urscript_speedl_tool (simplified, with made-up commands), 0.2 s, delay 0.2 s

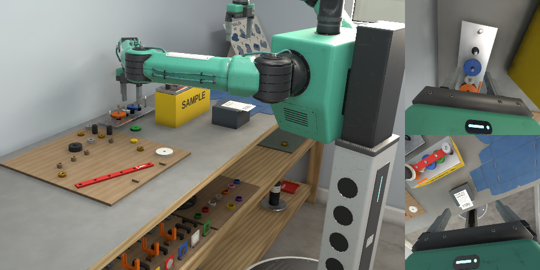R 149 311 1778, 0 100 0, 69 0 72, 110. L -265 564 1735, 0 100 1, 87 0 -49, 60. Base. Camera 1496, 1 38 93, 100 -3 0

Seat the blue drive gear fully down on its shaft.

right: speedl(in_tool([0.000, 0.000, 0.000, 0.00, 0.00, 0.00]), a=5)
right: rq_move(0)
left: speedl(in_tool([0.007, 0.000, 0.030, -0.01, -0.31, 0.00]), a=5)
left: rq_move(116)
set_base([0.000, 0.000, 0.00])
